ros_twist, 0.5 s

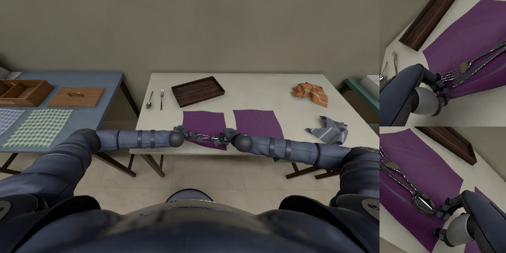R 442 -198 864, 0 0 -100, 100 4 0, 20, tips 15 31 125, 25 65 126, 6 67 126, -10 39 63, -21 39 56. L 466 32 854, 0 -1 -100, -100 10 0, 0, tips 16 -45 122, 24 -57 125, 6 -55 124, -11 -43 56, -22 -42 51. Base. Head 0 57. Camera 119 0 1523, 54 0 -84, 0 -100 0

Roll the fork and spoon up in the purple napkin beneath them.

right_twist: {linear: {x: 0.000, y: 0.000, z: 0.000}, angular: {x: 0.00, y: 0.00, z: 0.00}}
right_gripper: {position: 0.041}
right_thumb: {thumb_x: 0.001, thumb_y: 0.000, thumb_z: -0.002}
right_index: {index_x: -0.001, index_y: 0.005, index_z: -0.001}
right_middle: {middle_x: -0.001, middle_y: 0.000, middle_z: -0.002}
right_ring: {ring_x: -0.001, ring_y: 0.003, ring_z: 0.004}
right_little: {little_x: -0.001, little_y: 0.000, little_z: 0.006}
left_twist: {linear: {x: 0.000, y: 0.000, z: 0.000}, angular: {x: 0.00, y: 0.00, z: 0.00}}
left_gripper: {position: 0.000}
left_thumb: {thumb_x: 0.000, thumb_y: 0.000, thumb_z: 0.000}
left_index: {index_x: 0.000, index_y: 0.000, index_z: 0.000}
left_middle: {middle_x: 0.000, middle_y: 0.000, middle_z: 0.000}
left_ring: {ring_x: 0.000, ring_y: 0.000, ring_z: 0.000}
left_little: {little_x: 0.000, little_y: 0.000, little_z: 0.000}
cmd_vel: {linear: {x: 0.000, y: 0.000}, angular: {z: 0.000}}
head: {pan: 0.00, tilt: 0.00}
